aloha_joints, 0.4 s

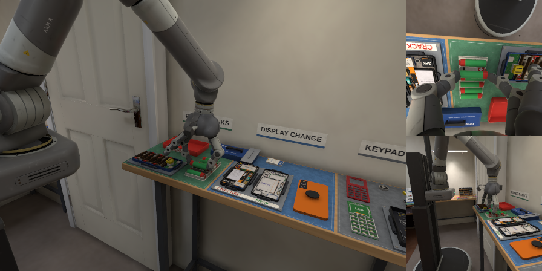R joints 64 30 34 112 -33 54 -134, 459 -269 51, -1 8 -100, -16 98 8, 59, tips 0 -43 176, 30 116 164, 0 40 178, -30 120 161. Torso joints 761. Base. Camera -101 -705 406, 75 56 -35, 61 -79 2
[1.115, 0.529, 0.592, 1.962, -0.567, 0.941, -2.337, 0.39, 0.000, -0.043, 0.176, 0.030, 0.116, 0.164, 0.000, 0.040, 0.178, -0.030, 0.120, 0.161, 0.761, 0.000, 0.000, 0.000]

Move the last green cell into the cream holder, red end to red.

[1.117, 0.555, 0.589, 1.942, -0.566, 0.963, -2.353, 0.29, 0.000, -0.026, 0.172, 0.030, 0.122, 0.159, 0.000, 0.013, 0.171, -0.030, 0.124, 0.157, 0.761, 0.000, 0.000, 0.000]
